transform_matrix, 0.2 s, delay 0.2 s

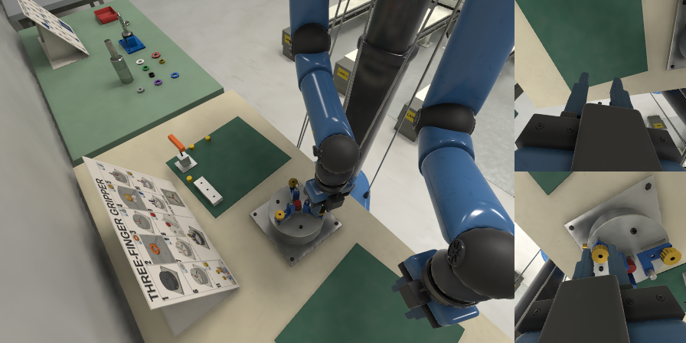R 407 181 130, 0 0 -100, 92 -40 0, 24. L 489 426 223, 0 0 -100, -48 -88 0, 35. Base. Camera 730 321 763, -37 -44 -82, -72 69 -5
right matrix: 0.400 0.917 0.001 0.407 0.917 -0.400 -0.005 0.181 -0.004 0.003 -1.000 0.130; gripper: 0.024
left matrix: 0.876 -0.482 0.001 0.489 -0.482 -0.876 -0.002 0.426 0.002 0.001 -1.000 0.223; gripper: 0.035
base: 0.000 0.000 0.000

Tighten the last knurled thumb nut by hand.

right matrix: 0.965 0.262 -0.004 0.407 0.262 -0.965 -0.004 0.180 -0.005 0.003 -1.000 0.130; gripper: 0.016
left matrix: 0.876 -0.482 0.001 0.490 -0.482 -0.876 -0.002 0.426 0.002 0.001 -1.000 0.223
